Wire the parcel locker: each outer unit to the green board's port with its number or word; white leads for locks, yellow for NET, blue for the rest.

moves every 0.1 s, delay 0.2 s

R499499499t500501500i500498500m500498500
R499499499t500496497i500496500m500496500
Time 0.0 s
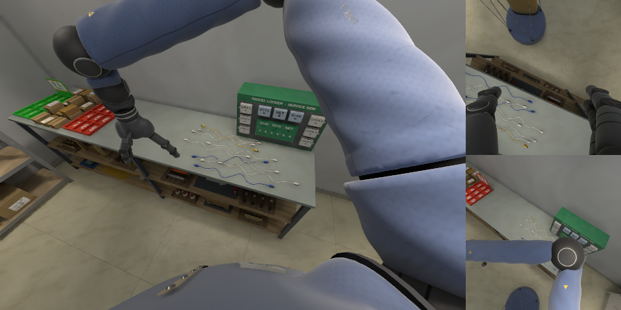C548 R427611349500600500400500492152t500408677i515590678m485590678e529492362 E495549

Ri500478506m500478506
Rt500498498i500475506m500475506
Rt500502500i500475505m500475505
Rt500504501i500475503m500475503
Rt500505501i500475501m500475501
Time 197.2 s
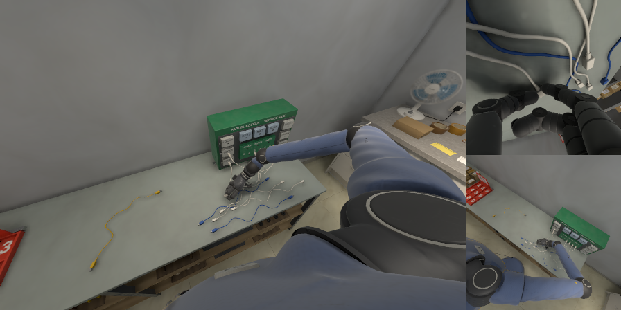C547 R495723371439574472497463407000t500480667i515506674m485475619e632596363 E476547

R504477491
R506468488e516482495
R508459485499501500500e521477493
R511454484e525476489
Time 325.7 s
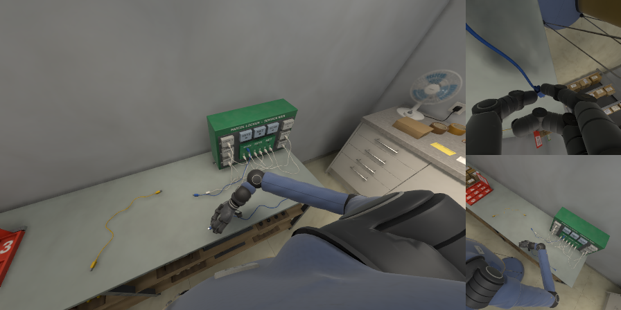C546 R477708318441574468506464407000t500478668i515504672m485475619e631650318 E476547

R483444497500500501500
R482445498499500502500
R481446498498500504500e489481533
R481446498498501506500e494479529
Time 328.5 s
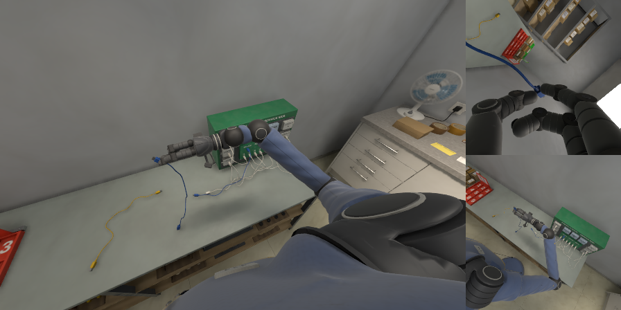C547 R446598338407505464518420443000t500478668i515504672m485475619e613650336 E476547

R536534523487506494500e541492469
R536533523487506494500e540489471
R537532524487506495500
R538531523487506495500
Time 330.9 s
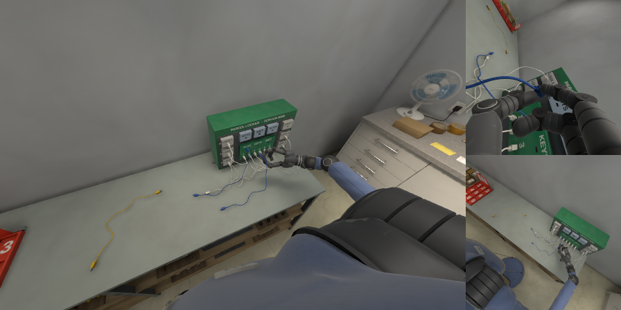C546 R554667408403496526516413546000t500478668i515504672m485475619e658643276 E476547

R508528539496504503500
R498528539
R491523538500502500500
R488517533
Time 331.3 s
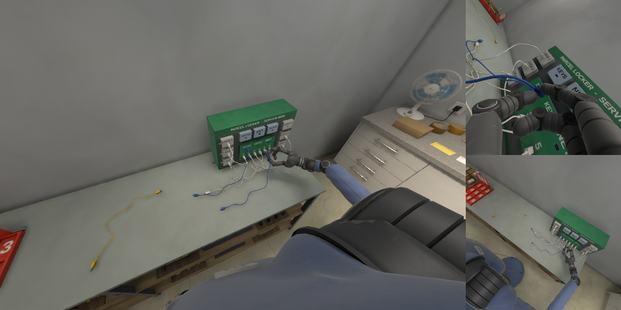C546 R561679424406491533526418551000t500478668i515504672m485475619e651647288 E476547

R488510523
R491504514
R495500506
hold
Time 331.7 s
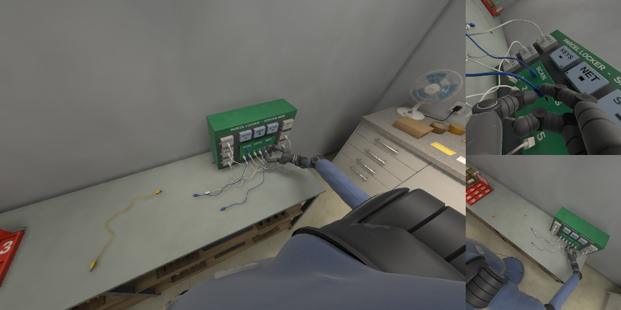C547 R558686437407491534526418550000t500478668i515504672m485475619e645648299 E476547

hold
hold
hold
hold
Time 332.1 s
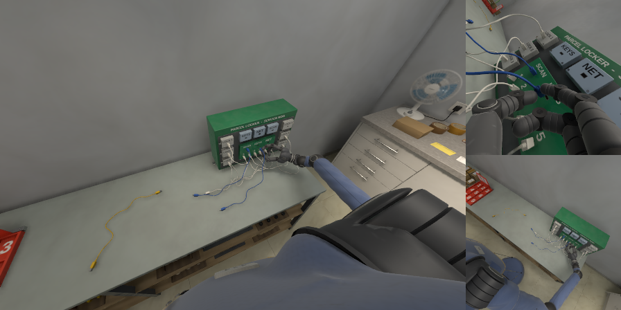C547 R557687438407492535526418550000t500478668i515504672m485475619e644649300 E476547

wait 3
R498497502499499500500
R496497506499499501500
R494497509
R493498509499500501500
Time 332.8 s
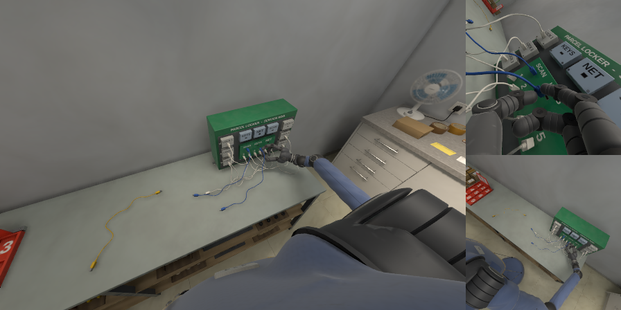C546 R557687439407492535526418551000t500478668i515504672m485475619e644648301 E476547

R494497508
R496498506
R497498504
R497498502
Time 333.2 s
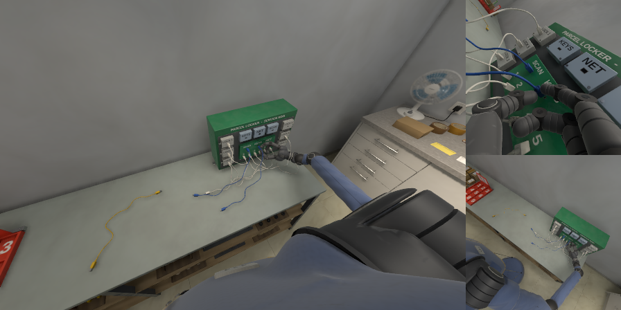C547 R554686443407491534527419552000t500478668i515504672m485475619e641649306 E476547

hold
hold
hold
Rt500505502
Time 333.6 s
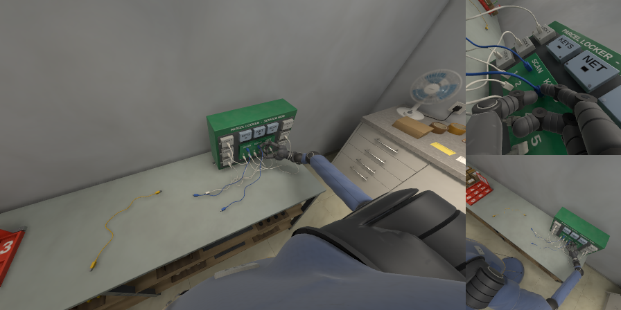C546 R554686444406491534527419552000t500478668i515503672m485475619e640649307 E476547

Rt500518499
Rt500519498
hold
R498497500
hold
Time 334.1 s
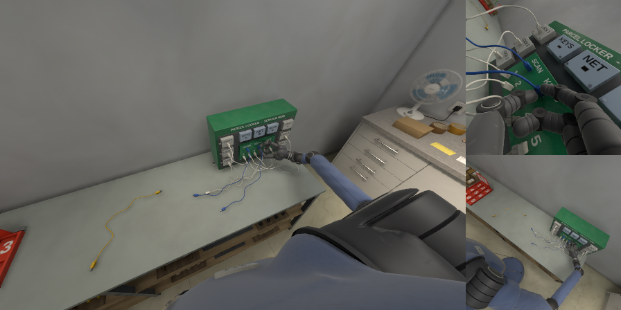C547 R554687444406491534527419552000t500480673i515505672m485475619e641648307 E476547

Ri500482491
hold
hold
hold
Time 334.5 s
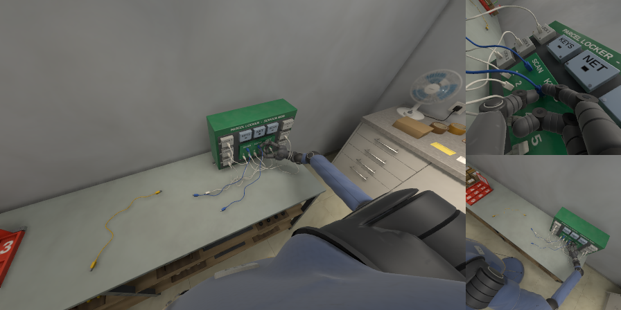C546 R554686444406491534527419552000t500481673i515506673m485475619e641648307 E476547

hold
hold
hold
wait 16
R497498501503500500500
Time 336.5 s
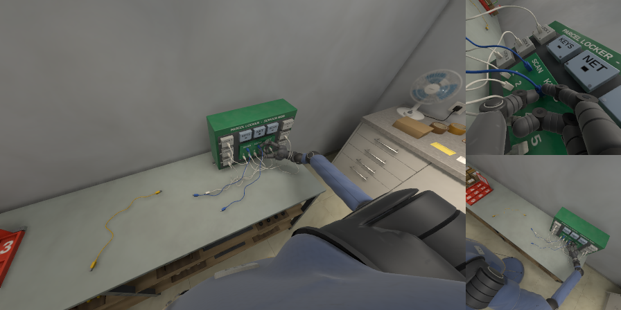C546 R554686444406491534527419552000t500481673i515506673m485475619e641648307 E476547

R497498501505500500500
R497498502506501500500
R497498502505501500500
R496498502
R495497504
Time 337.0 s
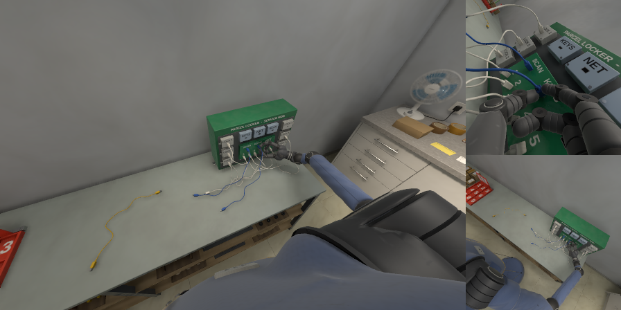C547 R554687445406489534527416548000t500481673i515506673m485475619e640648308 E476547

R495497505
R495497505
R495497504
R495497504
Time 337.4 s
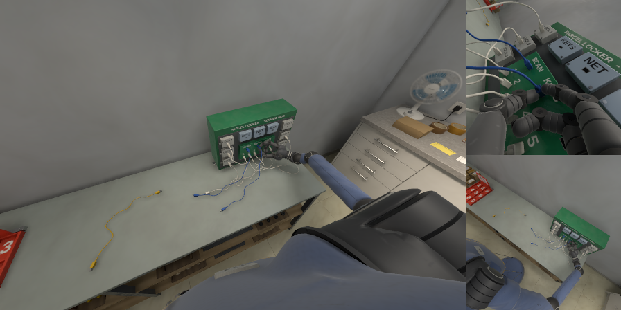C546 R553687446406488533527415546000t500481673i515505673m485475619e639648309 E476547

R495497505
hold
hold
R497497502
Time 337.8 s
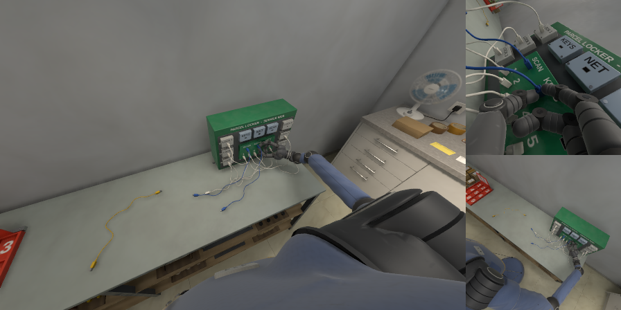C546 R553687447406488533527415546000t500481673i515505672m485475619e639648311 E476547

R498497501
R499497499
R500498498
hold
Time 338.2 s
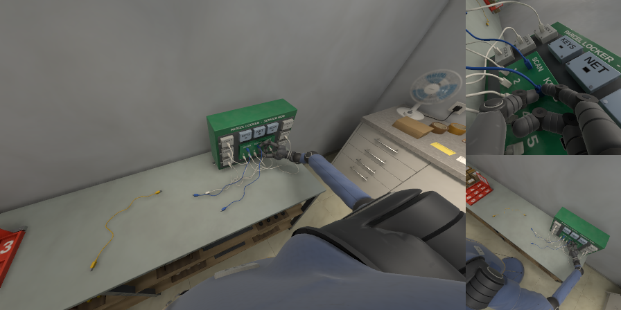C546 R553687446406489533527415546000t500481673i515505673m485475619e639648310 E476547

R499497498
hold
hold
Rt500508497i500493498
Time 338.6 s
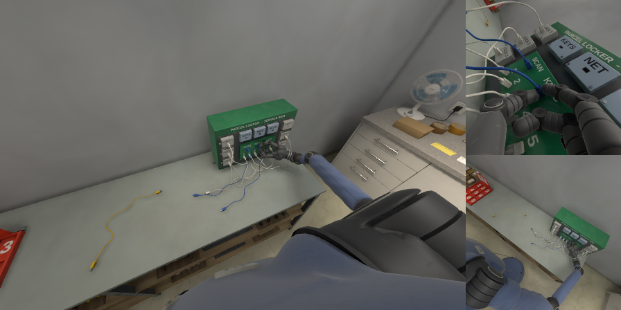C547 R554687445407489534527415546000t500481673i515506673m485475619e640648308 E476547

Rt500482501i500512506
R499498499t500487498i500515507
Rt500487498i500518507
Rt500493497i500505502
Rt500502498i500495499
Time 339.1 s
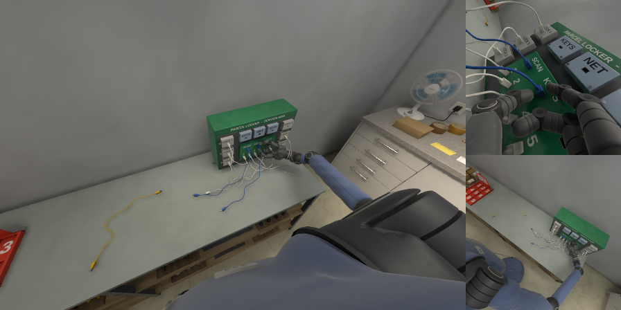C547 R554687446407488534527415546007t500468672i515519680m485475619e640648308 E476547

Rt500505499i500491498
Rt500506499i500493498
hold
hold
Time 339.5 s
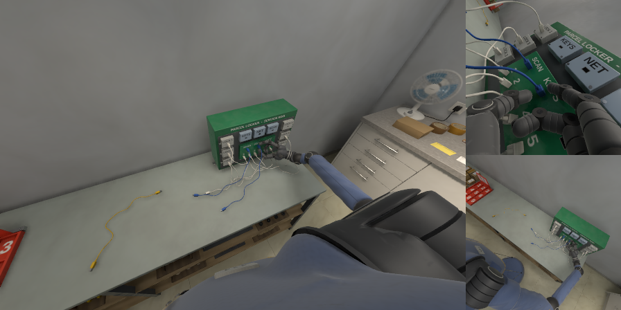C547 R554687446407488534527415546003t500469670i515515679m485475619e640648308 E476547

R504498494t500501500
R509498488
R516496480
R522494473
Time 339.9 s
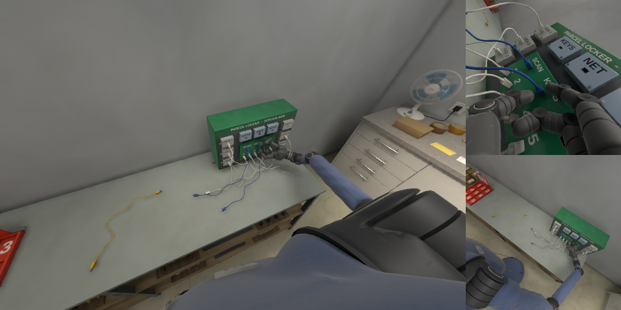C547 R556687443407489534527415546000t500472670i515513678m485475619e642648306 E476547

R527490465
R528485460
R525480457501499500500
R519477457502498500500
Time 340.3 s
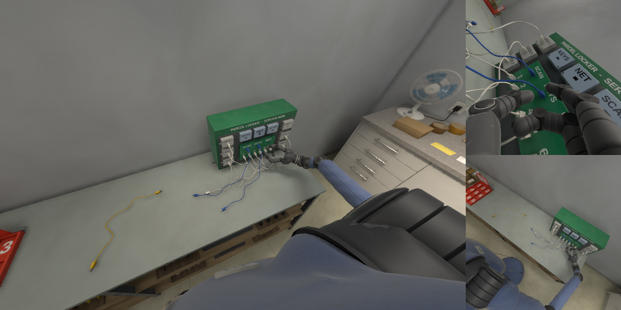C547 R565684432407489534527415546000t500472670i515513678m485475619e648647296 E476547

R511478458505496500500
R504481459507494499500
R497487462510492498500
R492493464513490498500
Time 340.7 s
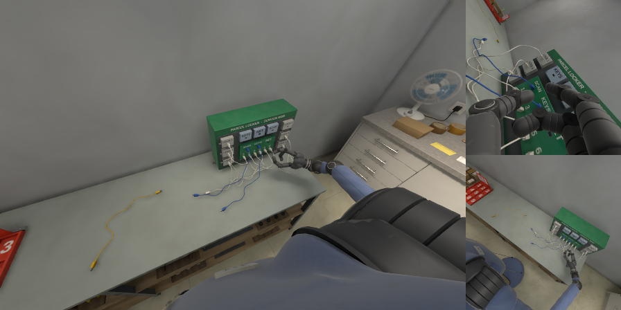C546 R572676415406489531524413543000t500472670i515513678m485475619e658642280 E476547

R489498467515488498500
R488502469515488497500
R486504471515488496500
R485505471515488496500
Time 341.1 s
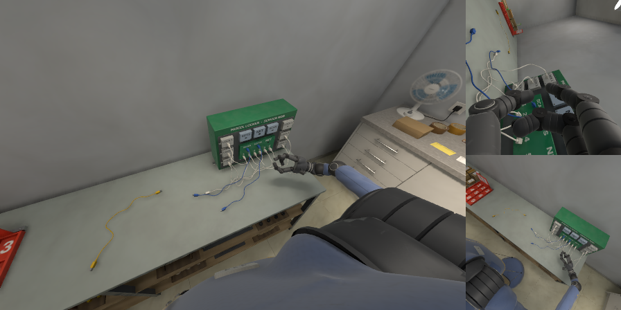C546 R569674401402488515516406529000t500472670i515513678m485475619e666633279 E476547

R485506471515487496500
R485507471515487496500
R485507472515488495500
R484506472515488495500
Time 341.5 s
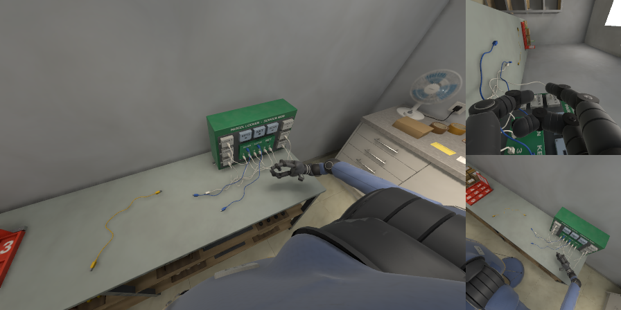C546 R562678387400493494506400507000t500472670i515513678m485475619e673616292 E476547

R483506472515488496500
R482505472515488496500
R482503472515489495500
R482501472515489495500
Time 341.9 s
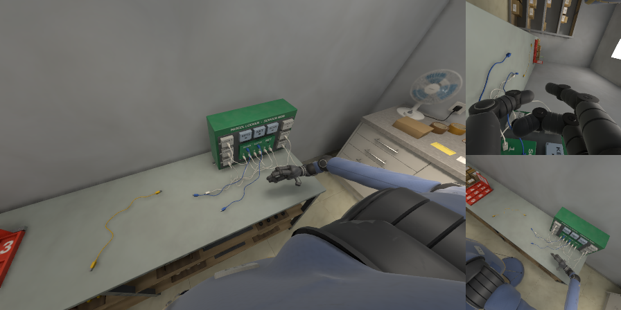C547 R555681375403502477502401486000t500472670i515513678m485475619e674605304 E476547

R481500472515488495500
R480499473515488495500
R479496474515488496500
R478494474515488496500
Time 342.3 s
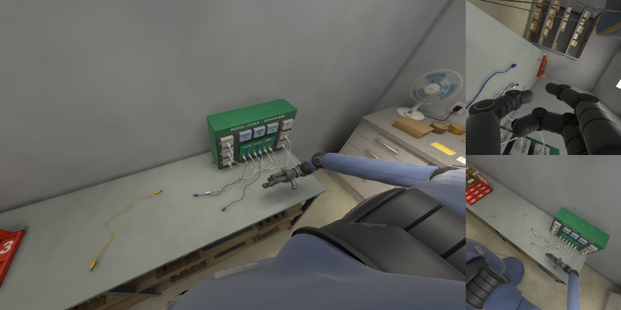C547 R549682365407512465500405468000t500472670i515513678m485475619e674598311 E476547

R478491475515488495500
R477489476515488495500
R477487477515489496500
R476485478515489496500
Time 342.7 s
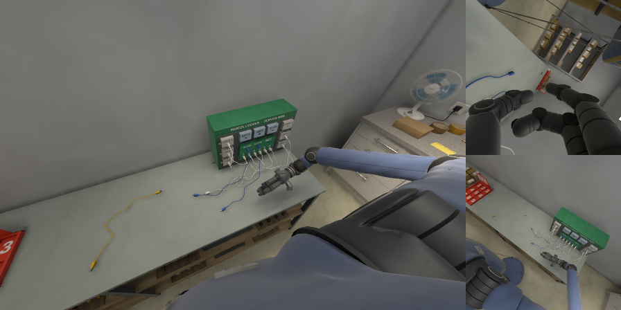C547 R540681354415527454501415448000t500472670i515513678m485475619e673592317 E476547

R477483480515488496500
R476481481514488496500
R476480482514489496500
R475479483515489496500
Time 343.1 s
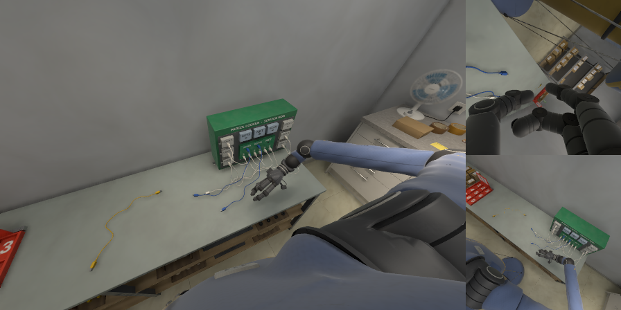C547 R529674344426543448508429430000t500472670i515513678m485475619e671591323 E476547

R474480485515488496500
R473483486515488496500
R471490488514489496500
R470497491514489496500
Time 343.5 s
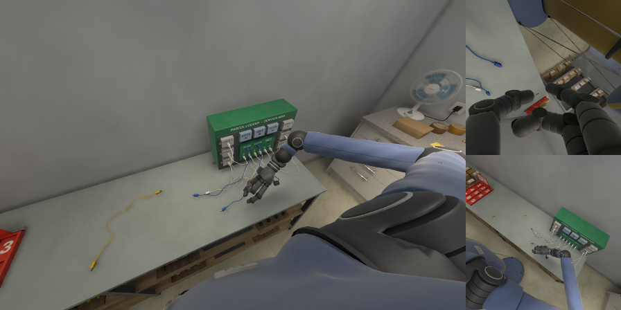C546 R520668339437557448516444419000t500472670i515513678m485475619e668593327 E476547

R470508496513490496500
R471519501511491497500e467524525
R475531505508494497500e471518522
R478539510505496498500e474520515
